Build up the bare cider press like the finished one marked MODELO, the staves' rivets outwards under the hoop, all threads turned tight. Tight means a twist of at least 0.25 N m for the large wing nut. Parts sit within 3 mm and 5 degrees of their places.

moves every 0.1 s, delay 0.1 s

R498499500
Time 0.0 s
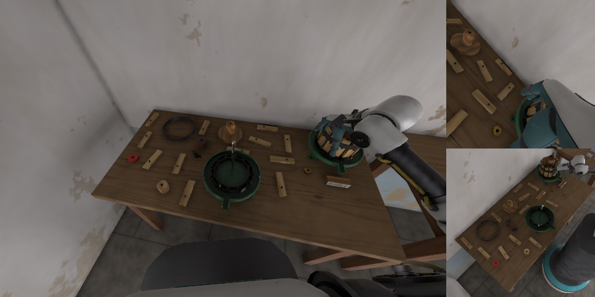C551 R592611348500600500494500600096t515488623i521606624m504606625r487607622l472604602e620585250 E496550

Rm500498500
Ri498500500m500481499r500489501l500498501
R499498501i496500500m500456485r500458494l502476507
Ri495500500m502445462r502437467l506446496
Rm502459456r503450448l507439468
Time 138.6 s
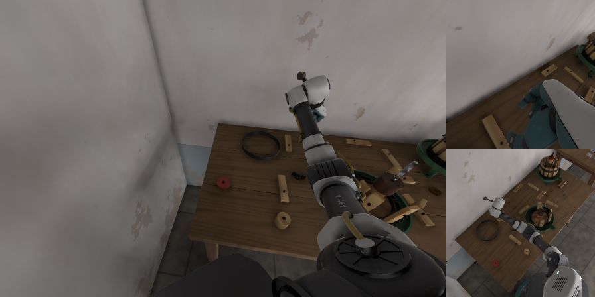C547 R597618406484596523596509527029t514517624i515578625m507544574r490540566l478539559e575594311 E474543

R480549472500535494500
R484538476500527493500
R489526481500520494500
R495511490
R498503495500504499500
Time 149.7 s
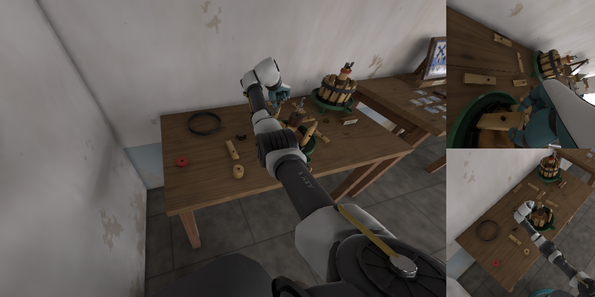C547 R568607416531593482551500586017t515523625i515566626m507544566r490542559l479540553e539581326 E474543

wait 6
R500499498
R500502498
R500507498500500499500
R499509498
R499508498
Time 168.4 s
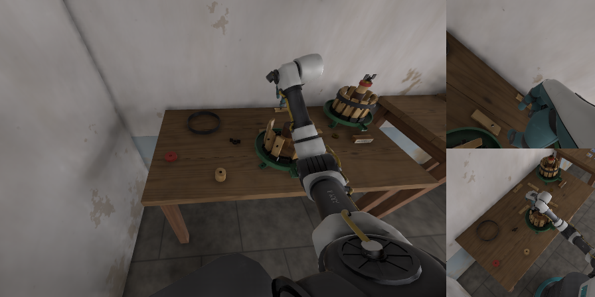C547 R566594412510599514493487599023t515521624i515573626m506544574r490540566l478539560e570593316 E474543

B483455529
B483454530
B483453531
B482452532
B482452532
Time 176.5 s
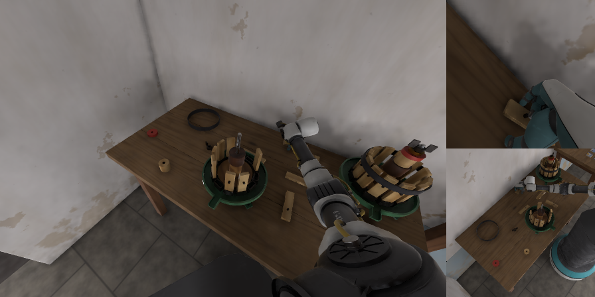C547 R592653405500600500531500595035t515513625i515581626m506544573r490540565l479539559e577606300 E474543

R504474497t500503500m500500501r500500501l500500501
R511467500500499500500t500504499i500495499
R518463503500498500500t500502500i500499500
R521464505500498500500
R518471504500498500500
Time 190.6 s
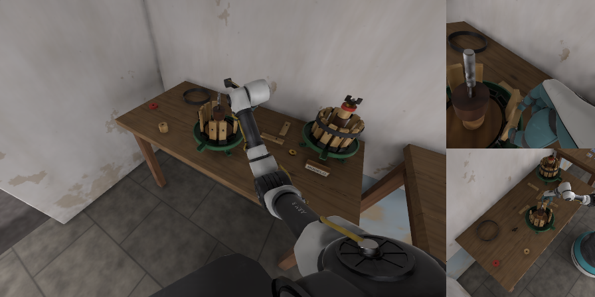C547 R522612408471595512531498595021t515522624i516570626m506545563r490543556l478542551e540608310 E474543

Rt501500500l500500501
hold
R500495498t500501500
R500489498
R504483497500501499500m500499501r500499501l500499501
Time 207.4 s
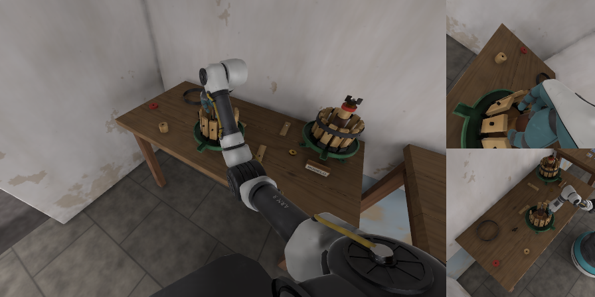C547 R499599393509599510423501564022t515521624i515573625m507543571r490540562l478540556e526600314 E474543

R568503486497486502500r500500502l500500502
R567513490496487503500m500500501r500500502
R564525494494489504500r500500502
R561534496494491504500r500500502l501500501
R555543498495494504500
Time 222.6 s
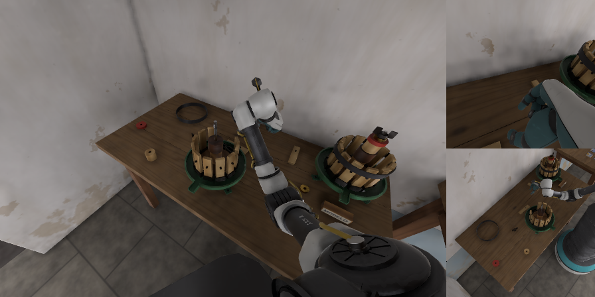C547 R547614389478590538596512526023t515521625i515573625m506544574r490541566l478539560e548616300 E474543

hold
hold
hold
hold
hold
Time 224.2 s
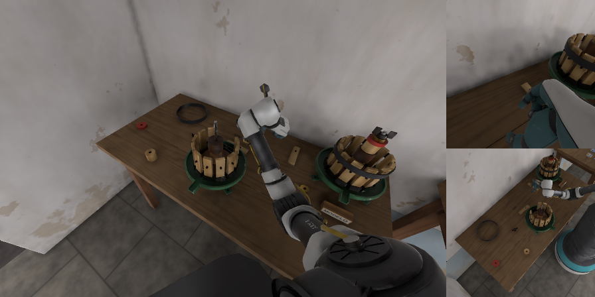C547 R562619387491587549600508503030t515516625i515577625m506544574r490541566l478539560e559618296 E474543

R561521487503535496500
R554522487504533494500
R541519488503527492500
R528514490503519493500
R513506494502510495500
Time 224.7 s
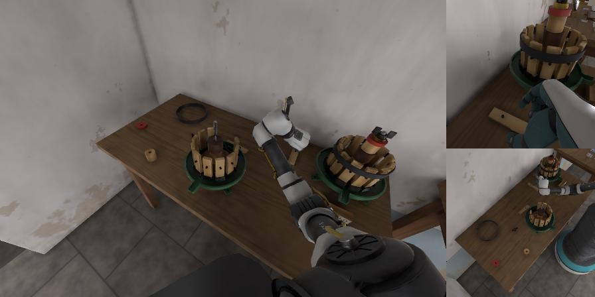C547 R588630382524583550589502454030t515516625i515577625m506544574r490541566l478539560e566616295 E474543

hold
R500498498
hold
hold
R502501504t500501500i500499500
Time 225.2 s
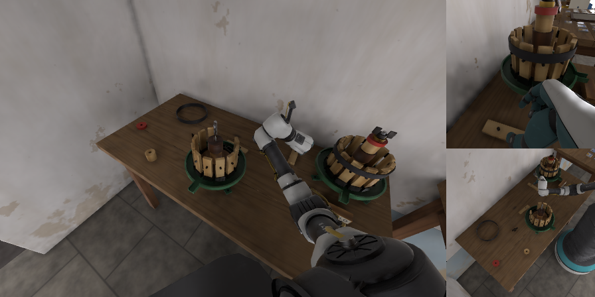C547 R590631381529582550586500449030t515516625i515577625m506544574r490541566l478539560e566617295 E474543

R506504511
R512510520
R516515527500499500500
R518523530
R517529529
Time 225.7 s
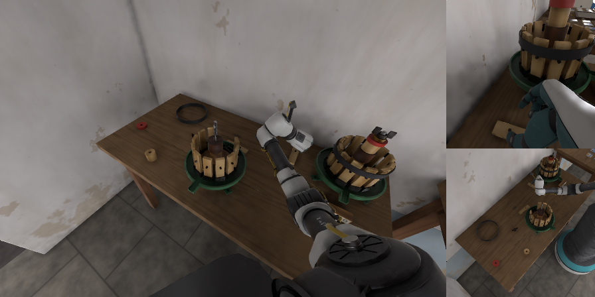C547 R596637391529582549587500450028t515517625i515576626m506544574r490541566l478539560e562613301 E474543

R513532522
R508532515
R504528507
R501522502
R500514499
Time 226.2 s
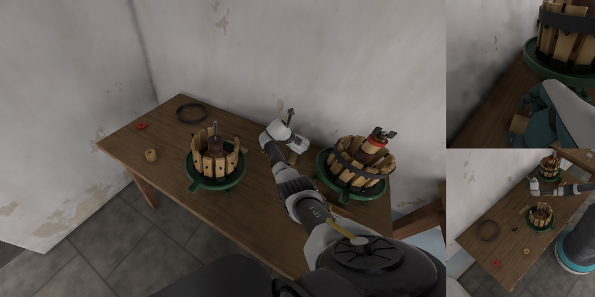C547 R601652398529582549587500450028t515517625i515576626m506544574r490541566l478539560e556609307 E474543

R499508499
R500503499
hold
hold
R500499498
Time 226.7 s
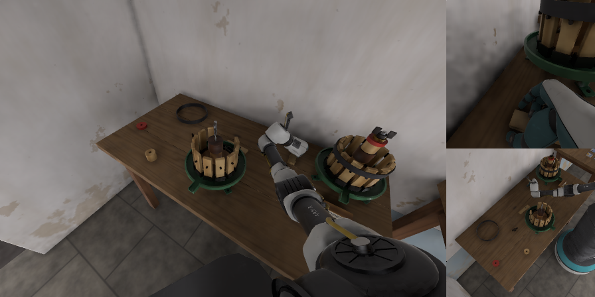C547 R600655398528582550587500450028t516517625i515576626m506544574r490541566l478539560e555609307 E474543

hold
R500498498
Rt499500500
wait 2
Rt499505500i500495500
hold
Ri500495500
Rt499505500i499495500
Rt499505500i499495500
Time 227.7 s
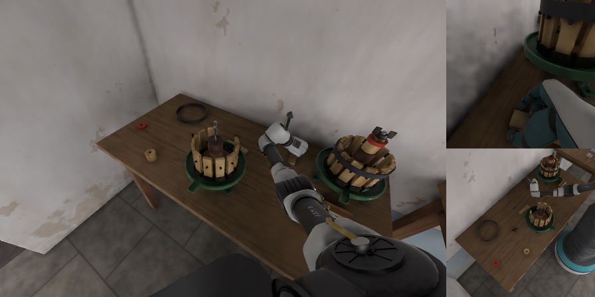C547 R600654398529582550587500450022t516521625i515572626m506544574r490541566l478539560e556609307 E474543

Rt499505500i500494500
Rt499506500i500494500
Rt500503499i501496499
Rt499504499m500500498r500500499l500500498
Rm500500497r500500498
Rt499504499i500497499r500500497l501501498
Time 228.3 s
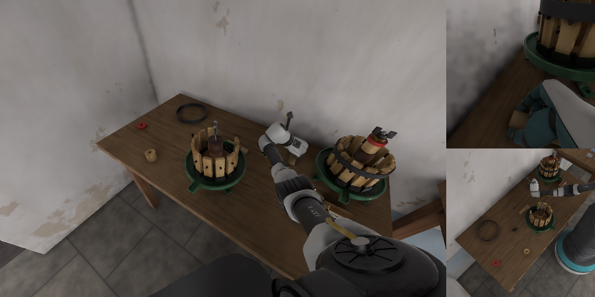C547 R601654398529582550587500450017t516524625i515568626m506544573r490540565l478539559e556609307 E474543

Rm500500498
hold
R499497499
R499492499498500501500
R499484498496500502500
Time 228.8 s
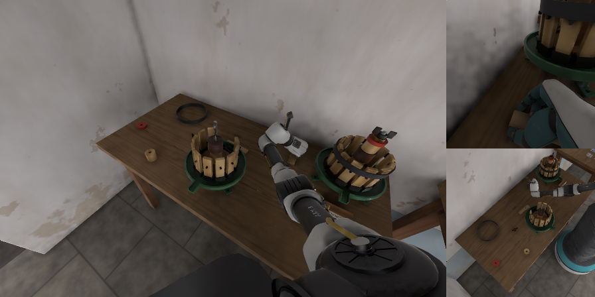C547 R600654398528582550587500450017t516524625i515568625m506544571r490540563l479540557e555609307 E474543

R500470498493500504500
R499460497490500506500
R499450497488500507500
R498447496486500508500
R497448495485500509500t501503499l500500499
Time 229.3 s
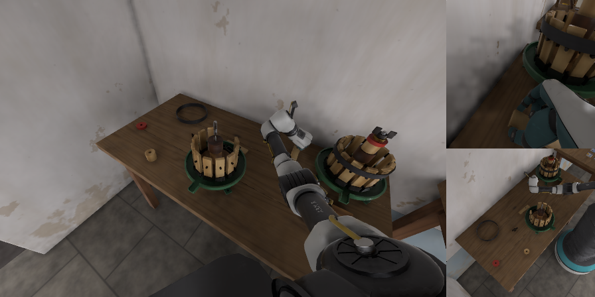C547 R600639397521590537587500450017t515524624i515568625m506544571r490540563l479540557e558602313 E474543

R496452494485500509500
R497464493488500507500
R498475494491500504500
R499487496495500502500
hold
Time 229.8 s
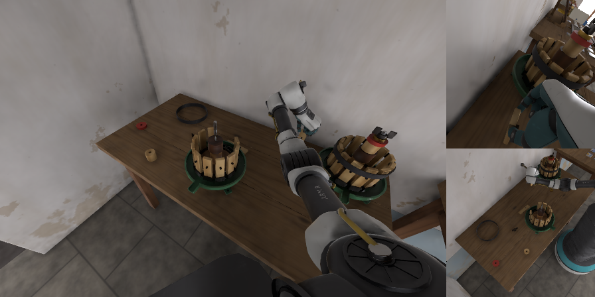C547 R598623394511597520587500450017t515524624i515568625m506544571r490540563l479540556e557592319 E474543

R499498498
hold
hold
R495496499500495501500t501505499i500495499m500500499r500501499
R489494500500489502500t501506499m500500498l500500499
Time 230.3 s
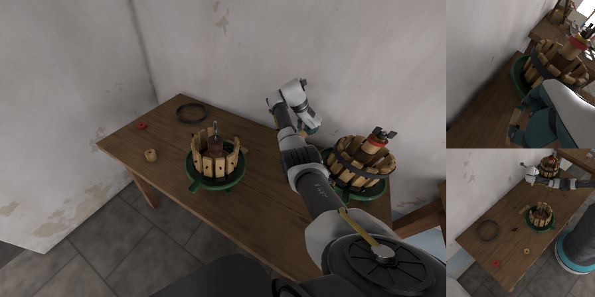C547 R598622394510598518587500450017t515524624i515568625m506544571r490540563l479540556e556591320 E474543

R480492502500479504500m500500497r500501498l500500498
R473490502499470505500
R466488502499464506500
R463486501499461507500
R461485500500460507500
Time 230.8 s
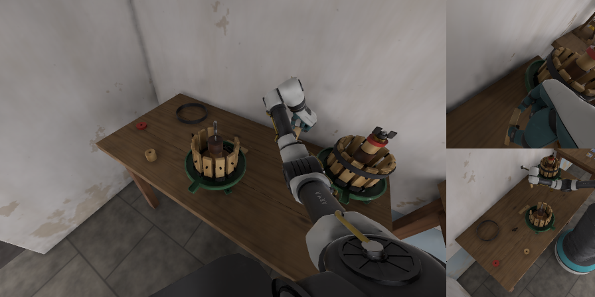C547 R586619396495598518599506490017t516525624i515568625m506544568r490542560l479540555e561600313 E474543

R460485499500459507500t501506499i501494499m500500499r499500499
R460485498501460506500t501507499i501493499r499500498l500501499
R459485497501460506500t501509498i501492498m500500498l500501498
R458484497502460506500t500510498i501490498m500500497r500501498
R458484496502460507500t501511498i502489497r500501498l500501498
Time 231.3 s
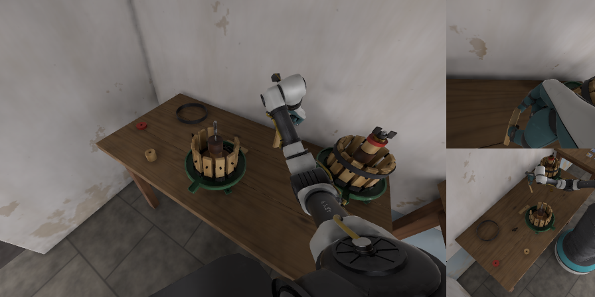C547 R567613395476597508583516553016t516525624i515567625m506544566r490542559l478541553e567603308 E474543

R458484495502460507500t501512498i502488497m500501498r500501498
R458484494502460507500r500501498
R458484494503460508500m500501499
R457484492503460509500
R459484491504461509500
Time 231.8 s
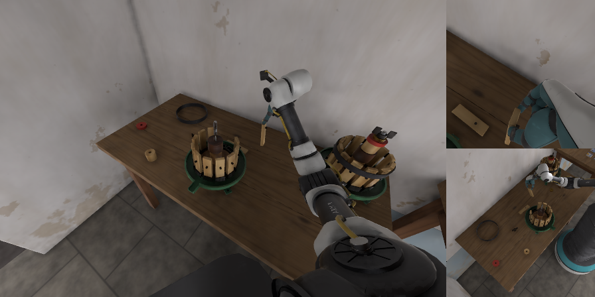C547 R548607393467594494537519591016t516525625i515567625m506545563r490543556l478542551e571602308 E474543

R459484489505461509500
R462486487506461509500
R462487485506461510500
R465489485507462510500
R467492485508464510500
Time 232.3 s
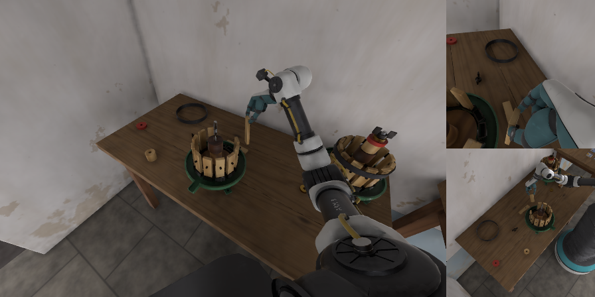C547 R528600387463590477467511594016t516525625i515567625m506545563r490543556l478542551e572598310 E474543

R474497486508470508500
R481501489506478506500
R489504493504487503500
R494505496t500508498i501492498l500500499
R498502498500499501500t500505499i500495499m500499501r500500501l501500500
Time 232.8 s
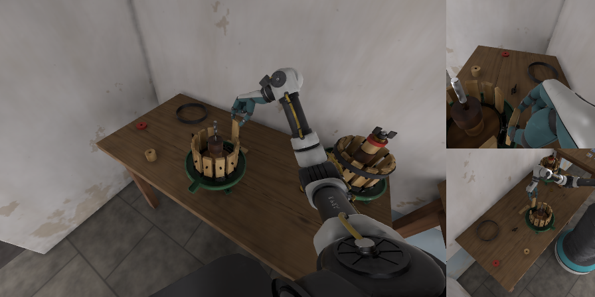C547 R518601382465589472433497574016t516525625i515567625m506545563r490543556l478542551e570598311 E474543

Rm500499502r500499502l501499501
Rm500499503l501499502
Rr500499502
hold
R499499497501500499500
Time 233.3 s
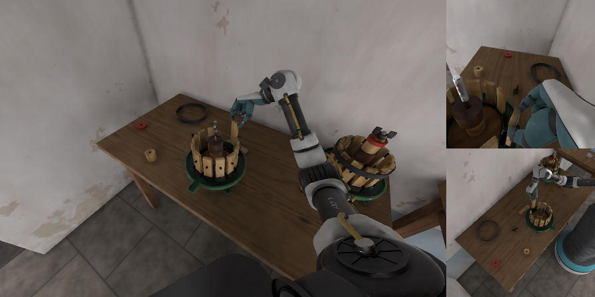C547 R518601382464589471433497574016t516525625i515568625m506544566r490542558l478541553e570598311 E474543

R497500495
R494502493502500498500
R491502491503500498500
R491503491503500497500
R494504493
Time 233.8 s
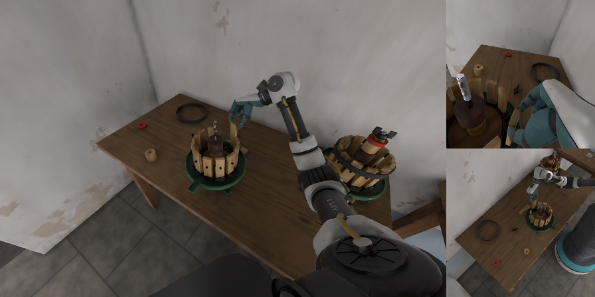C547 R516603380467590474433497574016t516525625i515568625m506544566r490542559l479541553e570601309 E474543

R497505496
R499506498
R499505499
R499505499
R499504499
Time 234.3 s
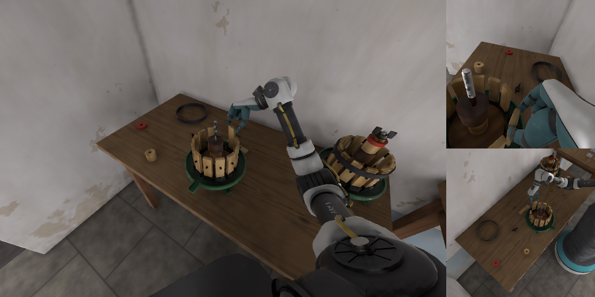C547 R515606379468591474433497574016t516525625i515568625m506544566r490542559l479541553e569603308 E474543

R500504498
Rt499507499i501493499l500500501
R500503499t499508498i501492498r500500499l501500500
Rt499506499i501493499m500500499l500500499
Rt499507498i501492498r500501499
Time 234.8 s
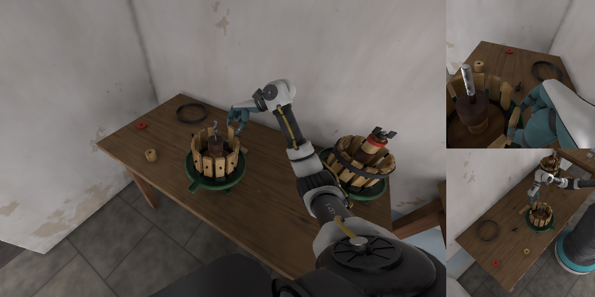C547 R515607379468591474433497574016t516525624i515567625m506544566r490542559l479541553e569603307 E474543

Rt499509498i501491498m500501498r500501499l500501499
Rt499511498i502489498r500501498l500501499
R499498498t499512497i502489497
R499496498m500500499
R500492498
R500489499t500508498i501492498
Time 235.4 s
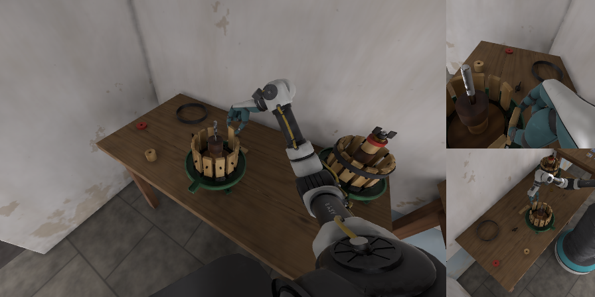C547 R515607379468591474433497574016t515525624i515567625m506545563r490543556l478542551e569603307 E474543

R500488499t501505499i501495499m500500501
R499491498m500500502r500499501l501499501
R499494498i500495499m500500503r500499502l501499502
hold
hold
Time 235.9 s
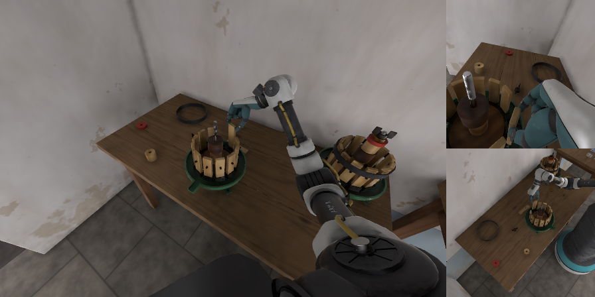C547 R515604379468591474433497574017t515525624i515568625m506545566r490542558l479541553e569602308 E474543

hold
R499500499
R499501499
R499503499
R500504499
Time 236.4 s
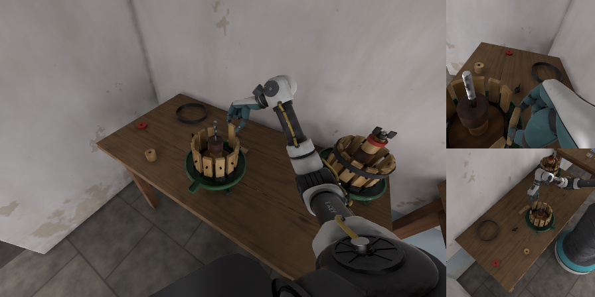C547 R515605379468591474433497574017t515525624i515568625m506545566r490542558l479541553e569602308 E474543

R500505499
R499504499
R499503499
R499502498
R500501498
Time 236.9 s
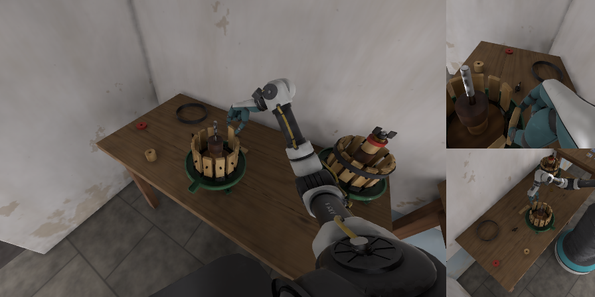C547 R515607379468591474433497574017t516525624i515568625m506545566r490542558l479541553e569603307 E474543

hold
R500500499i501493499r500500501
Rt500507499i501492498
Rt500508499i501491498m500500499r500500499l500500499
R499499498t500510498i501489497m500500498r499501498l500501499
R499497498t501511498l500501498
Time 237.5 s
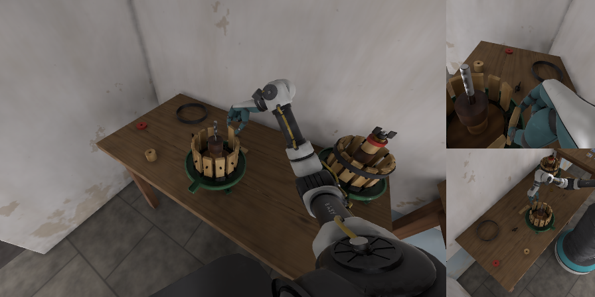C547 R515608379468591474433497574016t516525624i515567625m506545565r490542558l478541553e569603308 E474543

R499494498t501512497i502488497m500500498r500501498
R500490499t501510498i502490498
R500488499t500506499i501494499
R500489499t500505499i501495499m500500501r500500501l500500501
R499493498m500500502r500499502l501499502
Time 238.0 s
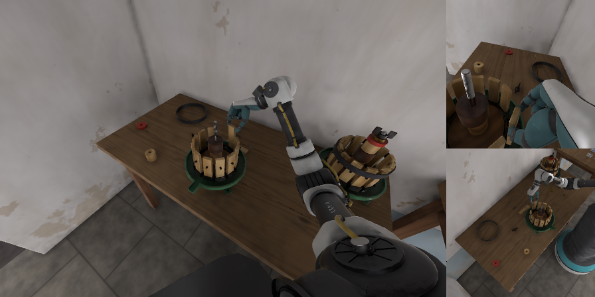C547 R515605379468591474433497574017t516525624i515568625m506545563r490543557l478542551e569602308 E474543

Rm500500503
hold
R499498499
hold
hold
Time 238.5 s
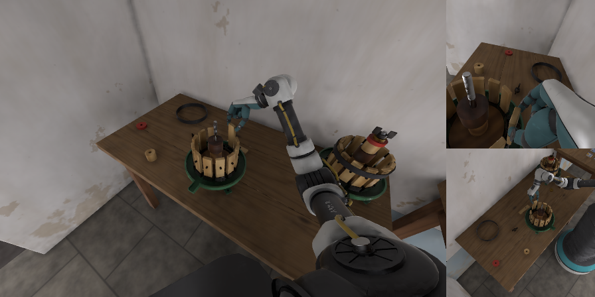C547 R515604379468591474433497574017t516525624i515568625m506544566r490542558l479541553e569602309 E474543

R499499499
R499501499
R499503499
R499504499
R499504499
R499504499
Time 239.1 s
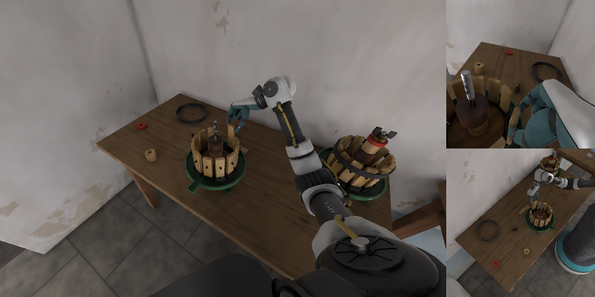C547 R514606379468591474433497574017t516525624i515568625m506544566r490542558l479541553e568603308 E474543

R500504499
R500503499
hold
hold
R499497498t501506499i501493499r500500501
R499495498t501507499i501492498r499500500
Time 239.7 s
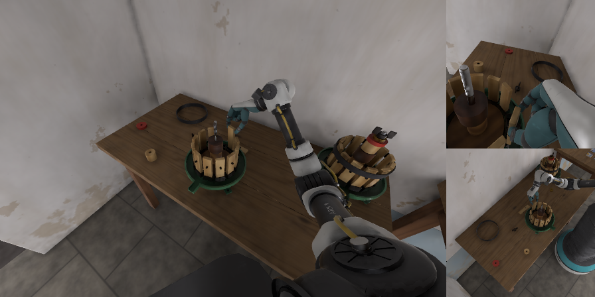C547 R515608379468591474433497574016t516525624i515568625m506545566r490542558l479541553e569603308 E474543

R499492498t500506499i500493499m500500499
R500489499t500505499i500494499
R500488499m500499500
R499490499
Rm500500501
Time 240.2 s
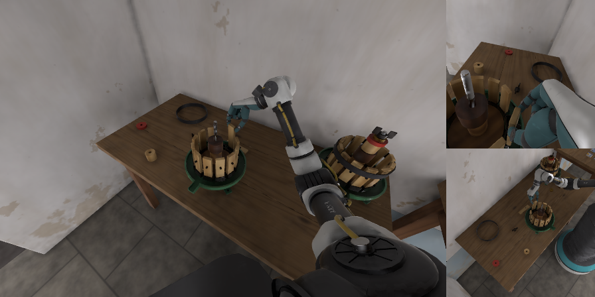C547 R515605379468591474433497574017t516524624i515568626m507544565r489542559l479541553e568602309 E474543

hold
hold
R500499498499500501500
R501501498498499503500
R502503498497499504500
R502504498496499504500
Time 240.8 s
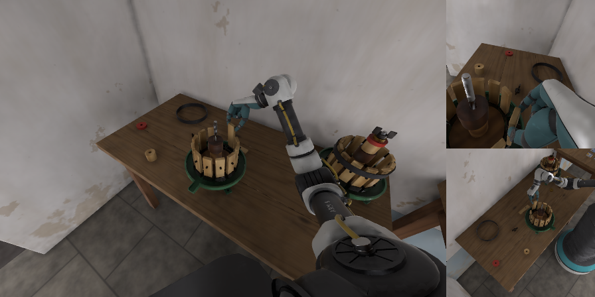C547 R515604379466590472432497574017t516524624i515568626m507544566r489542559l479541553e570601309 E474543

R501504498497500503500
R500504498498500502500
R499504498
R499503498
R499504499
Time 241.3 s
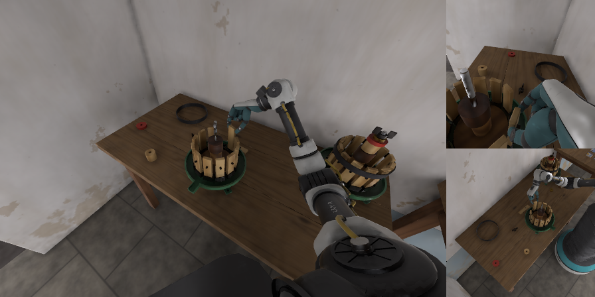C547 R515607379463587469432497573017t516524624i515568626m507544566r489542559l479541553e571602308 E474543

R499504499
R499503499
R500502498
hold
hold
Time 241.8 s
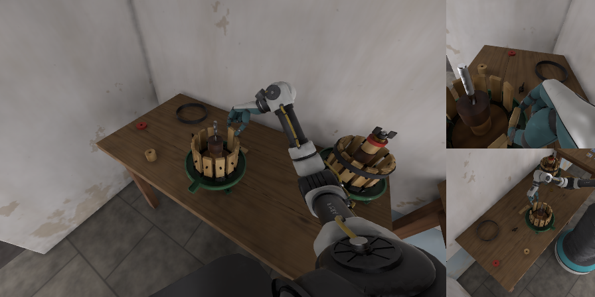C547 R515609379463587469432497573017t516524624i515568626m507544566r489542559l479541553e571603307 E474543

hold
R499501499
R499505499
R499508499
R499507499501499500500
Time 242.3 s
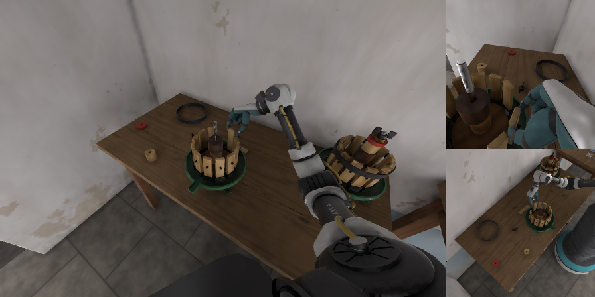C547 R515611379463587469432497573017t516524624i515568626m507544566r489542559l479541553e571603306 E474543

R499504499
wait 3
Rt500503499i500497499
Rt501500500i500499500
Rt500498500i500502500
Rt500496500i500504500
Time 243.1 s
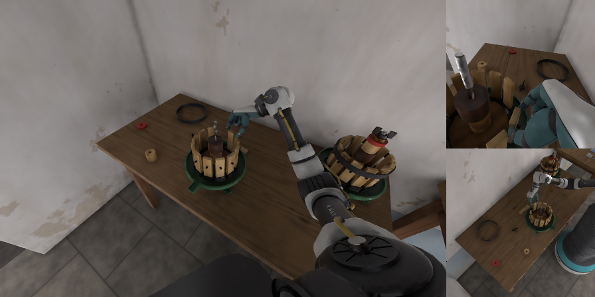C547 R515613379463588469432496573018t516524624i515568626m507544566r489542559l479541553e570604306 E474543

Rt500496500i500504500
hold
hold
hold
R499495499
R500489499
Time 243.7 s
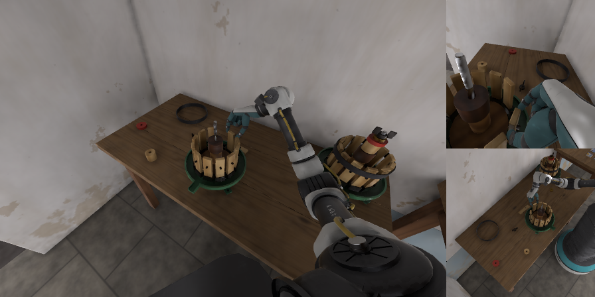C547 R515613379463588469432496573024t516520624i515572626m507544566r489542559l479541553e570604306 E474543

R502482500501499499500
R507478503503496499500t499501500i500501500m500499503r500500502l500500502
R516480508508492498500m500499505l500500503
R528487513512487497500m500500506l500500503
R541495516518482497500r500500502l500500503
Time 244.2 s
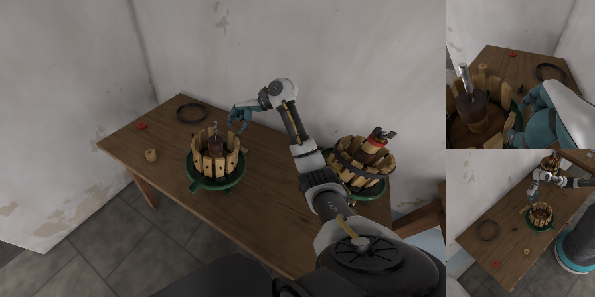C547 R519606381466590473427493568023t515520624i515573626m507543570r490542561l478540555e572598310 E474543

R550500518522477497500
R557506517526476498500i500499500m500500502r500500502
R561510515528476499500r500500502
R563514512529478499500r500500502l501499501
R561515509529481499500
